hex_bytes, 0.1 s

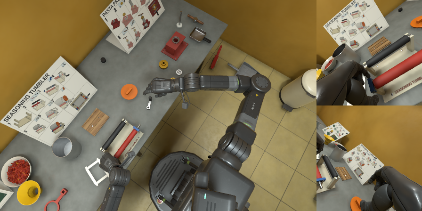R -40 984 351, -46 89 1, -89 -46 2, 31, tips 16 15 124, 15 79 125, 6 43 74, -10 40 66, -21 39 60. L -235 1126 50, 4 100 5, 82 0 -57, 31, tips 15 -15 124, 15 -78 125, 7 -44 74, -10 -41 64, -22 -40 57. Base. Camera 1225, -1 96 29, 100 1 0

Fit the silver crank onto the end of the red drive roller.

800800800800800800AE8800800800800800800800800800800800800800800800800800800800800800AD580080080080080080080080080080080E80D7F67FF80E800800800
